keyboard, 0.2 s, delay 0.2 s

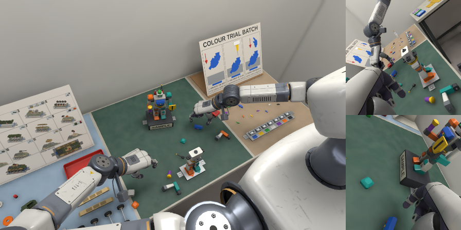R 174 901 667, 0 100 0, -98 0 18, 42, tips 15 7 124, 15 86 125, 6 44 74, -10 40 66, -21 39 60. L -52 808 366, 21 97 15, -79 26 -55, 27, tips 15 -18 124, 15 -76 125, 7 -44 74, -10 -40 66, -21 -39 59. Base. Camera 960, 4 79 61, 100 -5 0

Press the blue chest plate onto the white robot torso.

R> f13 x10 thumb 0 1 0 index 0 -2 0
